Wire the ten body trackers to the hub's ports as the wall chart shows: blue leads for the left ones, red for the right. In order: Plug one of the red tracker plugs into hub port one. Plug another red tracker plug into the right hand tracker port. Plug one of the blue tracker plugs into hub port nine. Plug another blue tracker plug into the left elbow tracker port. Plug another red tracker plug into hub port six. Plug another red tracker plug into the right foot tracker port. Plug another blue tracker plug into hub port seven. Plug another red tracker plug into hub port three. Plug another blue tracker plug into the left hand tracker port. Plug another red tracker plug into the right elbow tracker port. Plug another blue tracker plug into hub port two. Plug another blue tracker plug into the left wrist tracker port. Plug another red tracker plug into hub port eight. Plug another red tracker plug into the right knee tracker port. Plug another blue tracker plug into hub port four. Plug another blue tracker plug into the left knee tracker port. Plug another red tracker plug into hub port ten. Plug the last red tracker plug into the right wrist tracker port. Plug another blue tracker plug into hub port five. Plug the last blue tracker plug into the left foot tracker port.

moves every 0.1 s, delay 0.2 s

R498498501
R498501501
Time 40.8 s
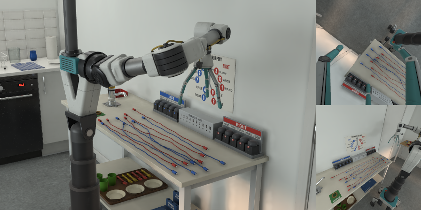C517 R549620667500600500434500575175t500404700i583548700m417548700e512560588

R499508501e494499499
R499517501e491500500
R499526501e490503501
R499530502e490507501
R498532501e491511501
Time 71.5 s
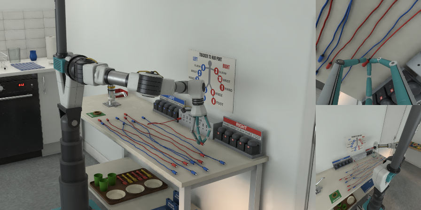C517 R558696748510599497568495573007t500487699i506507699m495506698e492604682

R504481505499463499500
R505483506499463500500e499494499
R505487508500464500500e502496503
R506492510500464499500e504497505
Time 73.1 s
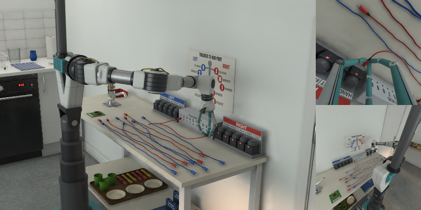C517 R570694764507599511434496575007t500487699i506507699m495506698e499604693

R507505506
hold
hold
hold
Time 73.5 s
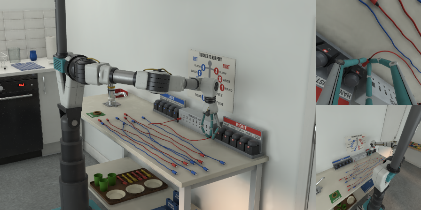C517 R573697766507599512431496572007t500487699i506507699m495506698e501605696

hold
R502498501499499501500
R506497502498498503500
R507497503
R506498503e506497514
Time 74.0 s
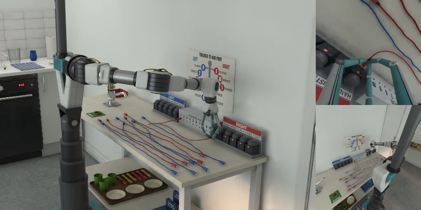C517 R574697767506599511431496572007t500487699i506507699m495506698e502605699

R503498502e504498509
R502498502500500499500
R503498503502499497500
R502498504503498495500
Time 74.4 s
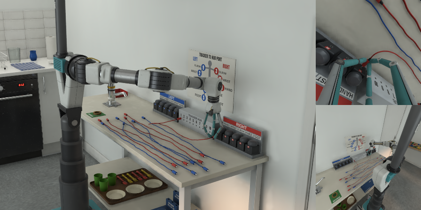C517 R576697767504599511430495571007t500487699i506507699m495506698e503605701

hold
R500497502t500512496i488490494m507493497
Rt500514496i487489494m509492496
Rt500515495i485487492m510491495
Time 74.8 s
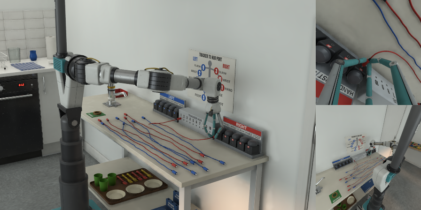C517 R577697768507599513429496570008t500487699i506507699m495506698e502605700

Rt500516495i484487492m511491495
hold
R501497503501499498500t500524491i474481486m521485489
R502497504503498495500t500534484i462474475m532478479
R503497504504498493500t500534484i461473475m533477479
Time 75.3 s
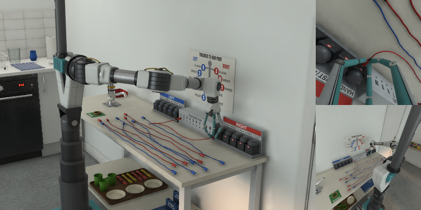C517 R577697768508599513429496570007t500488699i506507699m496506697e502605700

R503497505505497492500i461473474m531476479
R504497506505497493500i462472474m531475479
R506496508505497494500i462472475
R506496508504498495500
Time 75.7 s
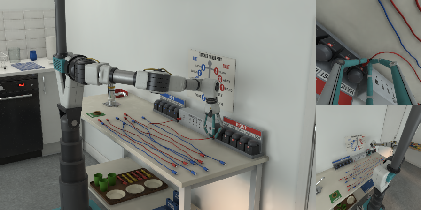C517 R577697768513598517427498568006t500490698i506508699m498508697e500605696

R506495509
hold
hold
R500496505i461473475m530476480
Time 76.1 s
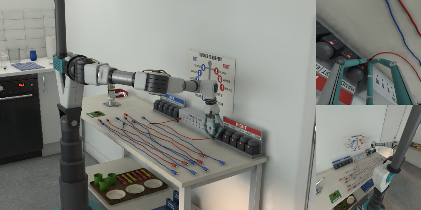C517 R578697769516597520426499567006t500490698i506508699m499508697e500606694

R497497503t500525490i470479483m523481486
R495497502t500509497i489493496m508493496
R494497501t500499500i501500500m500501500
R493497501t500499500i501501500m499501500
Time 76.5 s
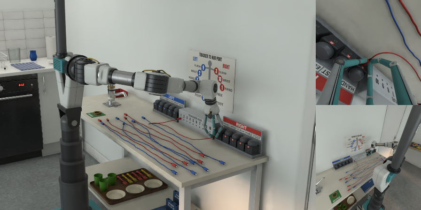C517 R578697769517596520426499567006t500490698i506508699m498507697e499606693

R493497500t500500499i502501500m499502500
R494495499t500500499i502501500m499502500
R495491499t500498499i505502499m495503500
R493481497t500496500i506501499m492501501
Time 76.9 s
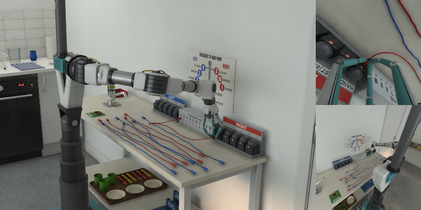C517 R577697769518596521425499567011t500485699i508509700m496508697e498606692

R490472495500501500500t500495501i505500500m492500502
R488466488500505500500t500495501i506501501m491500502
R489466482499512501500t500498501
R493473475499521502500i503501500m495501500e490491485
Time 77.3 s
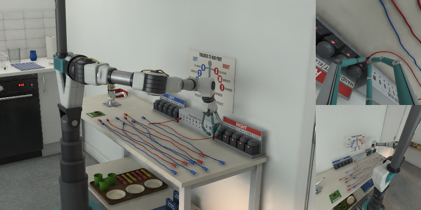C517 R575691768518596521426499567022t500481699i514510699m488510699e496604688

R497483470499530503500
R500491466499536503500m499500500
R501496463499539504500
R502498462499540504500
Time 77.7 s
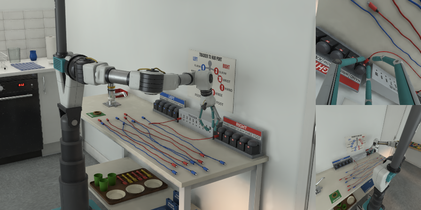C517 R574683759520597516444498583029t500480700i518511699m482511699e493602683

R503498462499541504500
R503498461500541504500
R503498461500541504500
R504498461501541504500
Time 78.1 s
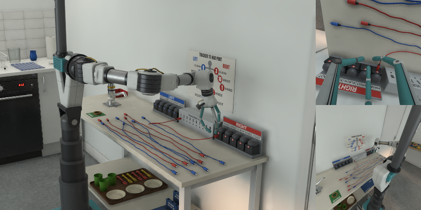C517 R575683748520598507480497598029t500480700i518511699m482510699e491602681

R504498461501542504500e499498498
R504499461502542504500e500497499
R504498461502541504500
R503498460503541503500
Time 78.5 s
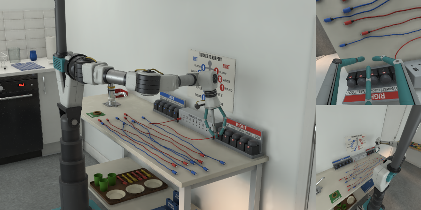C517 R576683733516599498532496595029t500480700i518511699m482510699e490602679

R503499461503540503500
R503504461503537502500
R503511463502531501500
R502521466501522501500
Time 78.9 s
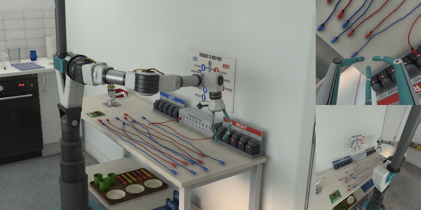C517 R578683720511599496570496571029t500480700i518511699m482510699e489602678

R502528469501513500500
R501528476
R500523483
R499514490
